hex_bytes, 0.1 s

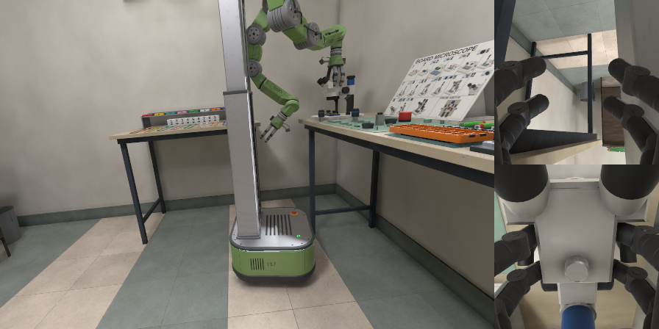R 500 -64 1362, -3 100 0, -6 0 100, 51, tips 18 -34 146, 18 34 146, -18 34 146, -18 -34 146. L 94 211 1411, -66 74 15, -21 0 -98, 50, tips 18 33 147, 18 -33 147, -18 -33 147, -18 33 147. Base. Camera 943, -2 26 97, 100 8 0

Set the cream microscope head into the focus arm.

8048017FE800800800AF68007D78008008358018008348018007CA8017FD8028038008008009A1800800800800800800800800800800800800800800800
